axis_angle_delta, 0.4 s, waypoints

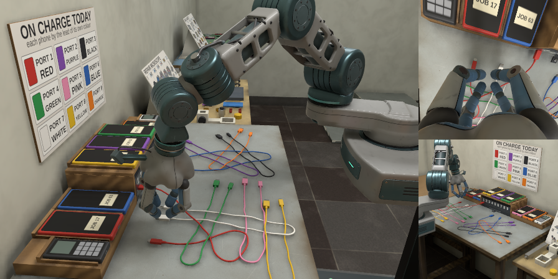R 605 254 77, 16 -15 -98, -49 -87 5, 22, tips 0 -20 157, 20 0 157, 0 20 158, -20 0 158. Base. Camera 433 862 530, 11 -90 -42, -99 -12 0

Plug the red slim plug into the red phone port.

position: -1.2 3.5 -2.7; rotation: 0.51 -0.01 -0.86 21.3; gripper: 2.0; thumb: 0.0 0.0 0.1; index: 0.0 0.0 0.0; middle: 0.0 -0.1 0.0; ring: 0.0 0.0 0.0
base: 0.0 0.0 0.0
